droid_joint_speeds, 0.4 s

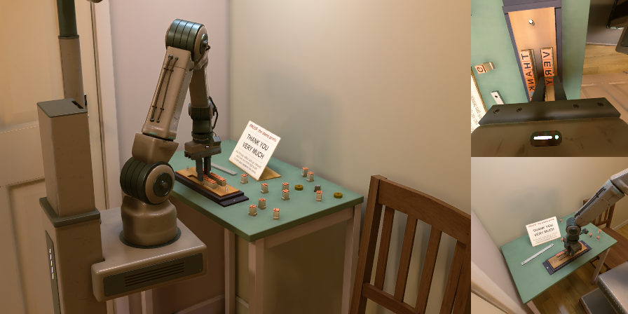R joints -21 22 26 124 -17 37 -39, 350 277 47, 0 -1 -100, -99 -15 0, 15. Torso joints 449. Base. Camera -496 -1549 843, 44 83 -34, 88 -47 0

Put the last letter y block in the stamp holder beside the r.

[0.00, 0.02, -0.01, 0.02, -0.02, -0.03, 0.01, 0.89, 0.000, 0.000, 0.000, 0.000]
